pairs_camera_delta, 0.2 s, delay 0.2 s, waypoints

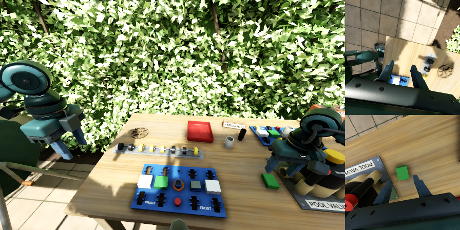R 374 194 403, 0 84 54, -98 -10 16, 56. L -295 99 348, 0 85 53, 8 -53 85, 45. Base. Camera 462, 0 -85 -53

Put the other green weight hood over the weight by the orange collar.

R: position x=+1 y=+20 z=+14 rotation rx=-0.1 ry=+0.6 rz=+0.6 | L: position x=+1 y=+0 z=+0 rotation rx=-0.4 ry=-0.1 rz=-0.2 | base forward=+0 left=+0 turn_left=+0.0
